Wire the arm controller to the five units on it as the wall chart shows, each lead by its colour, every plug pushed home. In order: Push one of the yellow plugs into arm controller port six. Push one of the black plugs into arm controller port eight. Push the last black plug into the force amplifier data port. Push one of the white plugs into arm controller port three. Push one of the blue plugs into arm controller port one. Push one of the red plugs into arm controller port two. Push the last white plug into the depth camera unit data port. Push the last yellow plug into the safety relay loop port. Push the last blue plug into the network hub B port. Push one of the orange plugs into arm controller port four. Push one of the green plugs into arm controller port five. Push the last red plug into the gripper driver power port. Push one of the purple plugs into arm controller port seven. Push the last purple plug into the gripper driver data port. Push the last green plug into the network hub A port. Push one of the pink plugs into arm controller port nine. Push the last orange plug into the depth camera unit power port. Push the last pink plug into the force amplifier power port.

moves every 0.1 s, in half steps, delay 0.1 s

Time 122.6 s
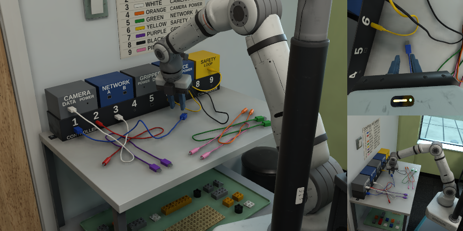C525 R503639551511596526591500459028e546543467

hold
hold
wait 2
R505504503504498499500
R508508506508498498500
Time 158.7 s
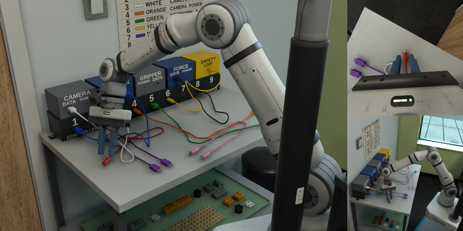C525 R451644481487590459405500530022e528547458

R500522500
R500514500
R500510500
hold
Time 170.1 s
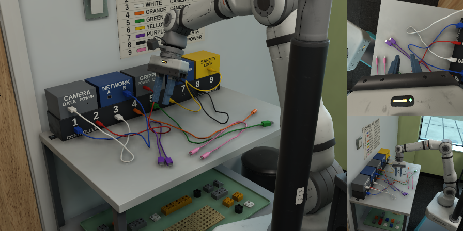C525 R490616504477591464415500553028e556535453

R508530460500462500500
R508530460500462500500
R510532459498462501500
R510530459500462500500
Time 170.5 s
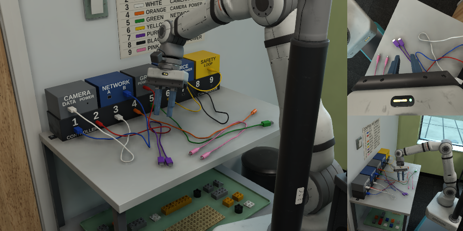C525 R491622495488591460404499528028e554535452

R511534461500462500500
R510532459500462500500
R510534459499460498500
R510536459500462500500
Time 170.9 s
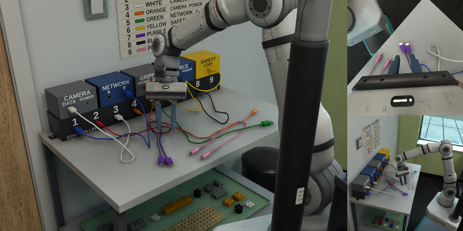C525 R493628488498591458400499504028e552535451

R509536462500464500500
R508532466500468500500
R506528473500472500500
R507522481500482500500
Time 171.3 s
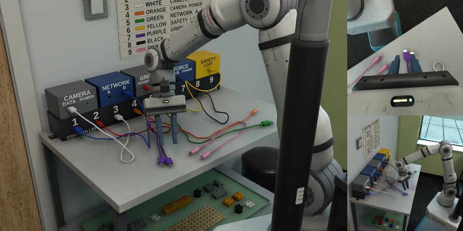C525 R495636480509591459403500478028e549535450

R505516488500490500500
hold
R499502498500498500500
hold
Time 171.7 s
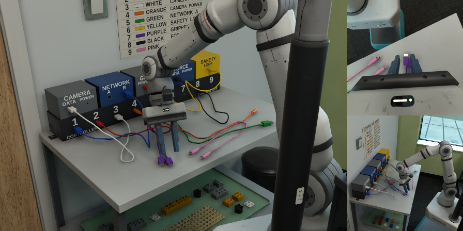C525 R496639477513591460405499468028e548536449

hold
R503506495500504500500
R505512490500508500500
R506514486500510500500
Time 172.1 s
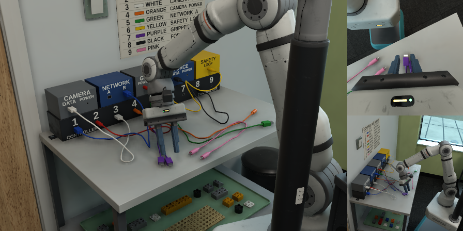C525 R496640476512591460405499470028e548536449

R506514486500508500500
R503518489500506500500
R503522495
R501524497
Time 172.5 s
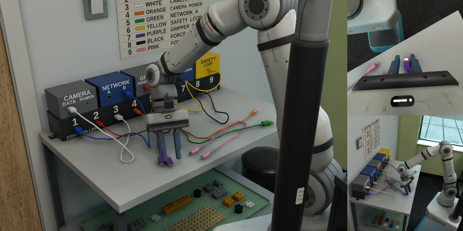C525 R497644474510591459403500475028e549535449

R500522500
R500516500
R503508501
R509504501
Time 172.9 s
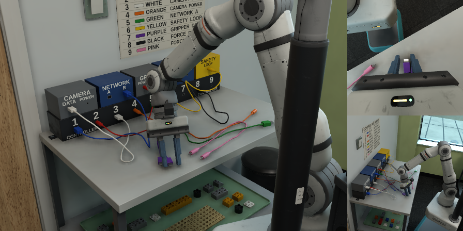C525 R497648474510591459403500475028e547536450

R516502503
R521500506
R523500507
R521500506
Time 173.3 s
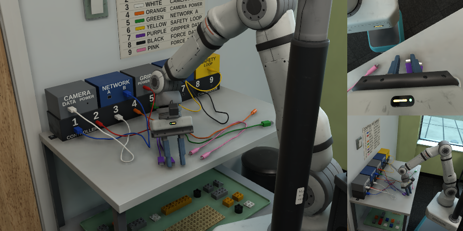C525 R501648475510591459403499475028e549536450

R519498507
R512494505
R504486505
R491468511500490500500
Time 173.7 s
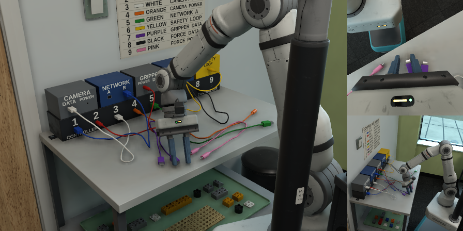C525 R504647476510591459403499475028e550535450

R481454521500482500500
R476462524500476500500
R478478524500478500500
R486492515499486498500
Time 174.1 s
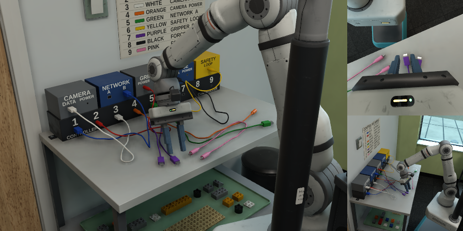C525 R500640480515591461407499463028e550535450

hold
hold
hold
R501510502501498502500
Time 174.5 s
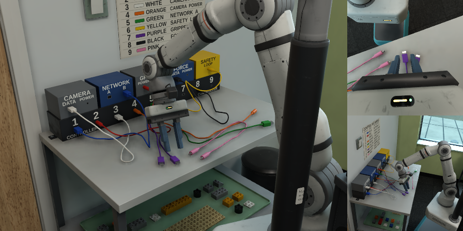C525 R499639481517590461409500459028e548536451

R499520504501496502500
R500528506498494501500
R500530506498494501500
R499528504
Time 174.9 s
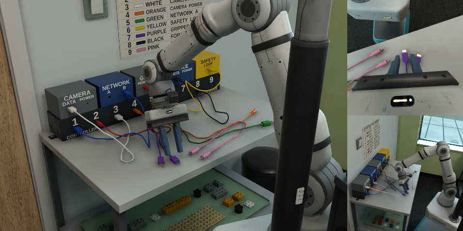C525 R499645482518590461410499456028e545538454

R501522502
R500516500
R500508500
hold
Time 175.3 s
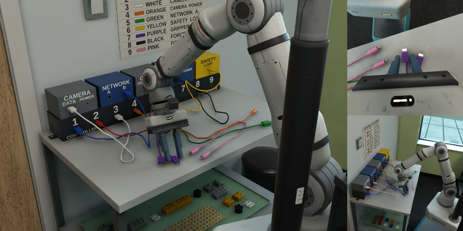C525 R499648482518590461411499455028e544539455

R500500500
R500500500502500499472
hold
hold
hold
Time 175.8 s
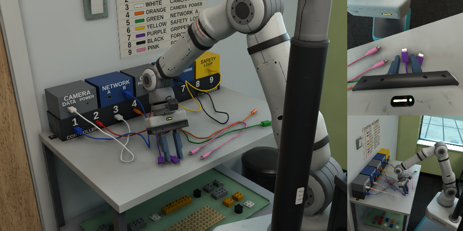C525 R499648482518591462411499455025e544539455

hold
hold
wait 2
R500486500
R500468500
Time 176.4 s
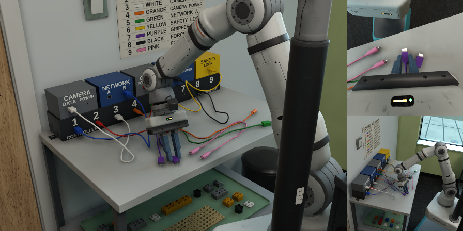C525 R499648482518591462411499455017e544538454

R501438504500504500500
R501414510500510500500
R501398516500520500500
R502394520497530499500
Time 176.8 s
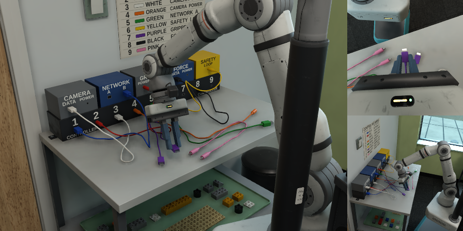C525 R499634484516591461408499460017e550535450

R503400524497536499500
R504412526497538499500
R505424528500540500500
R507432529500540500500
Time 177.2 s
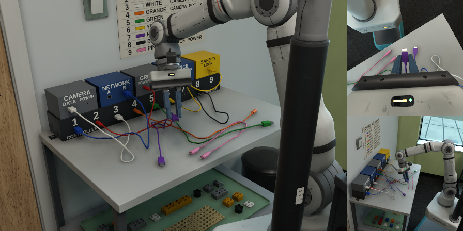C525 R499616488507590458402499481017e555533448

R512440530500540500500
R512446532500540500500
R515452533500540500500
R518458536500540500500
